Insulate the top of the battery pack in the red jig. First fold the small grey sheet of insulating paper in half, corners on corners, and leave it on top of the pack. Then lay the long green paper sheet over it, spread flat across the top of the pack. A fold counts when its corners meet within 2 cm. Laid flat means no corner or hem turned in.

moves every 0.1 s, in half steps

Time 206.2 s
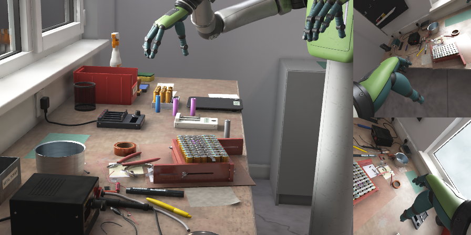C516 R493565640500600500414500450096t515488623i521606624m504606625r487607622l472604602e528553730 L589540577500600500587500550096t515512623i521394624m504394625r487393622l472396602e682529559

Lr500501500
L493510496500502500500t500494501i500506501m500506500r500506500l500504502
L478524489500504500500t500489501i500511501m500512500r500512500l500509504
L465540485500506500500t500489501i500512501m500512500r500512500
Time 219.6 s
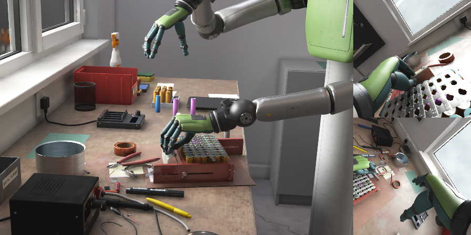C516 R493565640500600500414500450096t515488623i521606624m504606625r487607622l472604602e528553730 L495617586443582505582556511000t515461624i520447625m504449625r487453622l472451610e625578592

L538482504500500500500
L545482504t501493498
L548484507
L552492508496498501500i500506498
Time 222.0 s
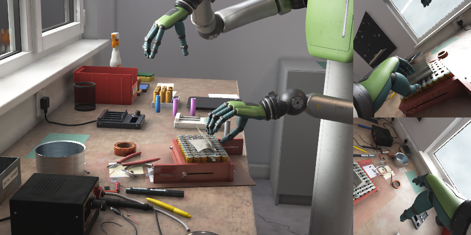C516 R493565640500600500414500450096t515488623i521606624m504606625r487607622l472604602e528553730 L528609591439579492578561511036t515479624i521428625m504428625r488428621l472426609e660597601

L521474502
L515468502501500496500
L509468502502500491500
L504480501502500493500
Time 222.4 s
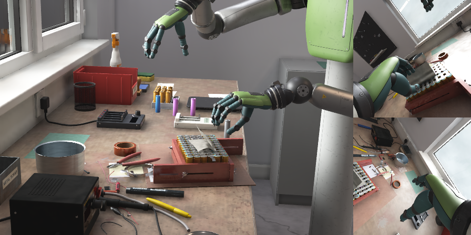C516 R493565640500600500414500450096t515488623i521606624m504606625r487607622l472604602e528553730 L531602591442581492580558511036t515479624i521428625m504428625r488427621l472426609e662596599

L502494499
L500500500
hold
hold
Lt515495500i501489501m500495502r500499501
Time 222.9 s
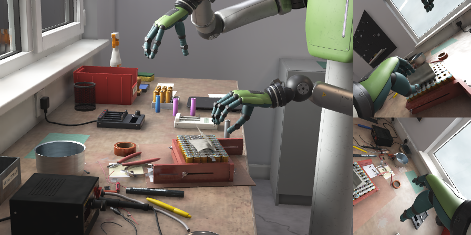C516 R493565640500600500414500450096t515488623i521606624m504606625r487607622l472604602e528553730 L531602591443582493581558511036t516479624i521428625m504428625r488427621l472426609e661596599

Lt540474493i502467496m500481503r499487502l499496500
Lt551453477i504447486m500447497r497462499l495483498
Lt537438461i505444474m500432482r496445488l491468490
Lt502437454i504461475m501443476r496445477l490462481
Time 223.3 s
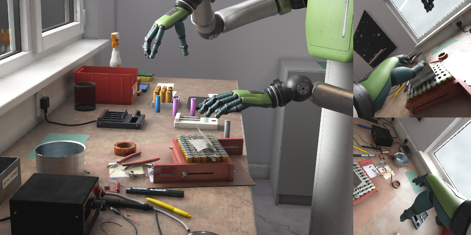C516 R493565640500600500414500450096t515488623i521606624m504606625r487607622l472604602e528553730 L531602591443582493581558511044t572427597i526369609m504367619r484382618l466402604e661596599

Lt486458469i502482485m501474483r498469482l493471481
Lt488481485i501493493m501490491r499487490l497483486
Lt493494495i500497497m500495494r500493493l499492492
L500504500499500498500t498498499m500495495l499496496
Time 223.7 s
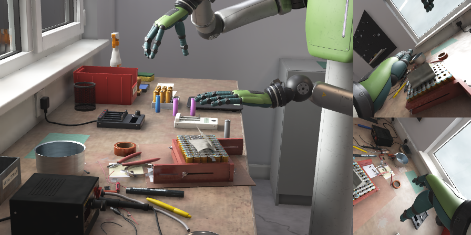C516 R493565640500600500414500450096t515488623i521606624m504606625r487607622l472604602e528553730 L531602591443582493581558511029t557396573i527357597m504348604r483357600l461378586e661596599

L496518501
L492534502501500496500t499500501r500499498
L489550505500500494500
L487558506500500492500
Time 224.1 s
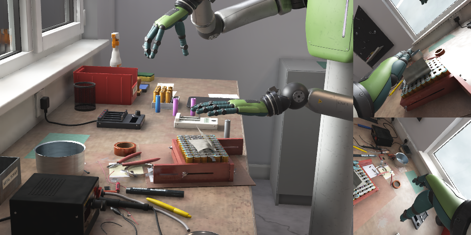C516 R493565640500600500414500450096t515488623i521606624m504606625r487607622l472604602e528553730 L529611592446584492583555511029t555396574i527357597m504346602r483356598l460377585e660597600

L485564506502502491500
L480566503504502491500
L477560500504502493500
L477554500503502495500
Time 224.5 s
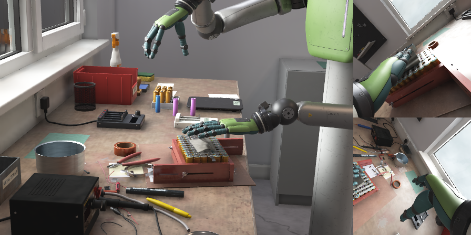C516 R493565640500600500414500450096t515488623i521606624m504606625r487607622l472604602e528553730 L526623592451587495586549511029t556396574i527357597m504346602r483355597l460377585e655597601

L482544497
L489536497501500498500
L494526500
L496516501
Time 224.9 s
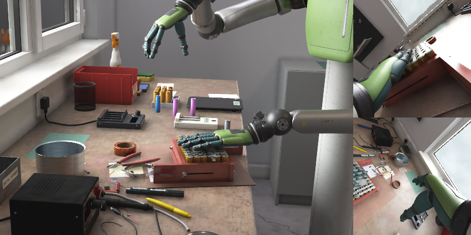C516 R493565640500600500414500450096t515488623i521606624m504606625r487607622l472604602e528553730 L523632592452588496587548512029t555396574i527357597m504346602r483355597l460377585e651596602

L498508501
hold
L500504500
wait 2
L500508500
L500510500t500500501
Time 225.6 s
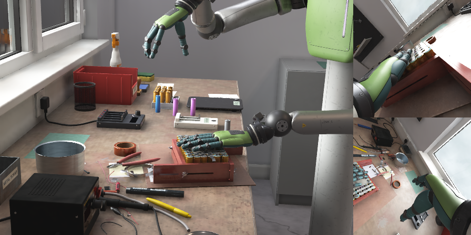C516 R493565640500600500414500450096t515488623i521606624m504606625r487607622l472604602e528553730 L522632592452588496587548512029t555396574i527357597m504346602r483355597l460377585e651596602

L502512499
hold
L501514498t501501501
Lt499500501
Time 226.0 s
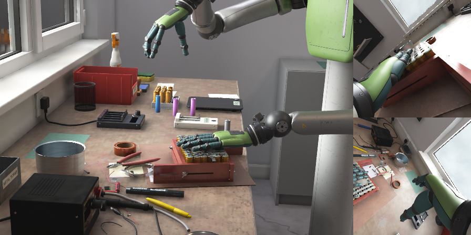C516 R493565640500600500414500450096t515488623i521606624m504606625r487607622l472604602e528553730 L522632592451587497587549512030t557396574i527357597m504346602r483355597l460377585e651596602

Lt498500502
Lt500501502
Rt514493497
Rt518483492
Rt517484492
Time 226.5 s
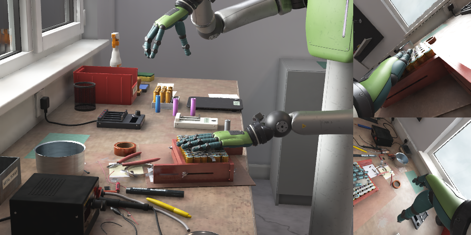C516 R493565640500600500414500450096t522485622i521606624m504606625r487607622l472604602e528553730 L522632592451587497587549512030t556396574i527357597m504346602r483355597l460377585e651596602

Rt514489493
Rt517496494
Rt519499494 Lt500501502
Rt518499494
